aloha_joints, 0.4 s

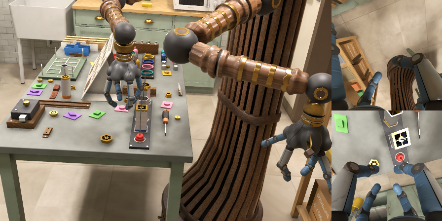R joints 10 76 -94 96 76 -87 -11, 581 135 193, -1 -1 -100, -13 99 -1, 58, tips 0 -40 179, 38 0 179, 0 38 179, -38 0 179. L joints 19 78 99 116 -75 -87 49, 209 738 208, 0 0 -100, 99 11 0, 45, tips 0 33 179, 145 0 158, 0 -32 179, -146 0 158. Torso joints 522. Base. Camera 928 1402 872, -34 -81 -48, -93 35 6
[0.340, 1.365, 1.726, 2.031, -1.314, -1.524, 0.857, 0.23, 0.000, 0.033, 0.179, 0.145, 0.000, 0.158, 0.000, -0.032, 0.179, -0.146, 0.000, 0.158, 0.174, 1.327, -1.648, 1.674, 1.321, -1.527, -0.189, 0.30, 0.000, -0.040, 0.179, 0.038, 0.000, 0.179, 0.000, 0.038, 0.179, -0.038, 0.000, 0.179, 0.522, 0.000, 0.000, 0.000]

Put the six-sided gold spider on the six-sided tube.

[0.342, 1.364, 1.728, 2.029, -1.312, -1.524, 0.856, 0.23, 0.000, 0.033, 0.179, 0.145, 0.000, 0.159, 0.000, -0.032, 0.179, -0.146, 0.000, 0.158, 0.182, 1.246, -1.699, 1.491, 1.250, -1.422, -0.319, 0.32, 0.000, -0.041, 0.178, 0.042, 0.000, 0.179, 0.000, 0.041, 0.179, -0.041, 0.000, 0.179, 0.523, 0.000, 0.000, 0.000]
